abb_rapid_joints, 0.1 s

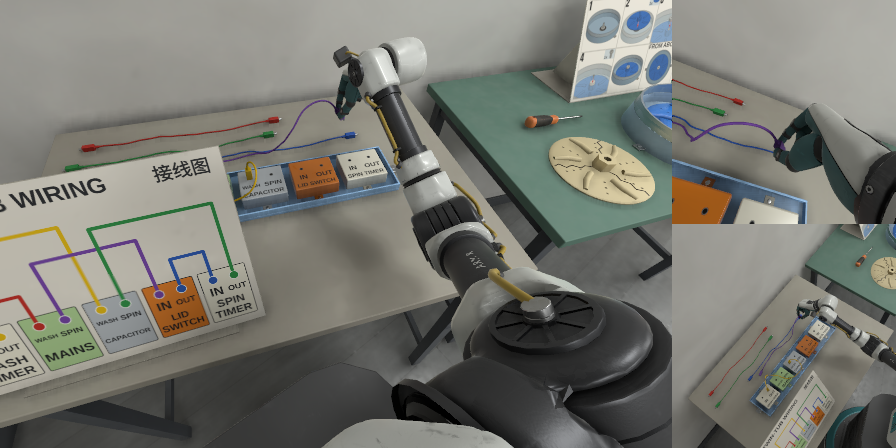R joints 41 34 82 33 -74 23, 628 -450 113, 22 25 -94, 92 -38 11, 1, tips 15 35 124, 16 58 126, 6 44 65, -10 42 57, -22 41 52. Torso joints 315. Base. Camera 84 -48 557, 48 -36 -80, -56 -83 3
MoveAbsJ [40.7,34.0,81.9,33.2,-73.9,22.5], vmax, fine, tool0;
g_MoveTo 1.5;
Set_thumb [15.3,34.9,124.2];
Set_index [15.7,58.4,125.7];
Set_middle [6.4,44.4,64.9];
Set_ring [-10.1,42.5,57.5];
Set_little [-21.7,40.9,52.2];
Set_torso [314.8];
Set_base [0.0,0.0,0.0];

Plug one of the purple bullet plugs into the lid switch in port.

MoveAbsJ [34.5,40.2,89.5,50.3,-70.4,31.8], vmax, fine, tool0;
g_MoveTo 0.5;
Set_thumb [16.3,45.9,120.3];
Set_index [17.7,46.4,120.7];
Set_middle [6.4,45.4,62.9];
Set_ring [-10.2,42.8,56.4];
Set_little [-21.5,41.9,51.7];
